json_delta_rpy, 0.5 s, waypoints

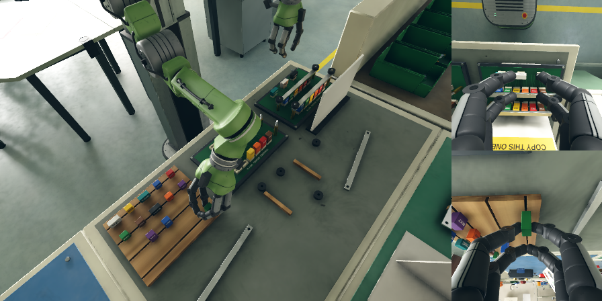R 576 -404 915, -1 -53 -85, 100 -1 0, 8, tips 19 -12 145, 18 12 145, -18 5 142, -18 -5 142. L 408 149 1013, 0 0 -100, 0 100 0, 32, tips 18 24 147, 18 -24 147, -18 -24 147, -18 24 147. Base. Camera 799 -498 1492, -43 37 -82, 72 69 -7

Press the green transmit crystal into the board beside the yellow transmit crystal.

{"right": {"position": {"x": -8.1, "y": 54.9, "z": 69.5}, "grip": 0.00, "thumb": {"thumb_x": 0.0, "thumb_y": 11.5, "thumb_z": -4.2}, "index": {"index_x": 0.0, "index_y": -17.2, "index_z": -7.2}, "middle": {"middle_x": 0.0, "middle_y": -8.2, "middle_z": -3.1}, "ring": {"ring_x": 0.0, "ring_y": 8.3, "ring_z": -3.0}}, "left": {"position": {"x": 0.1, "y": -0.1, "z": 0.0}, "thumb": {"thumb_x": 0.0, "thumb_y": 0.7, "thumb_z": -0.5}, "index": {"index_x": 0.0, "index_y": 0.1, "index_z": -0.6}, "middle": {"middle_x": 0.0, "middle_y": 0.1, "middle_z": -0.6}, "ring": {"ring_x": 0.0, "ring_y": -0.1, "ring_z": -0.6}}, "base": {"forward": 0.1, "left": 0.0, "turn_left": 0.0}}
